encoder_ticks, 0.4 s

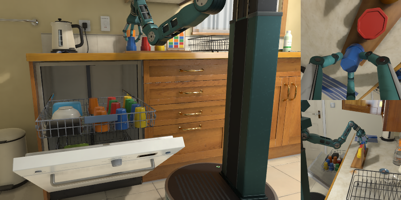R joints 54 62 89 -21 -97 -158, 398 -513 1001, 16 -25 -95, -4 96 -26, 50, tips 0 -33 152, 29 17 153, -30 17 153. Torso joints 485. Base. Camera 440 983 890, -10 -98 -19, -99 11 -1
2665,2754,3058,1810,942,250,50,0,-33,152,29,17,153,-30,17,153,485,0,0,2048

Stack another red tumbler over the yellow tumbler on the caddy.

2650,2808,3062,1799,891,223,70,0,-43,152,38,22,153,-38,22,153,485,0,0,2048
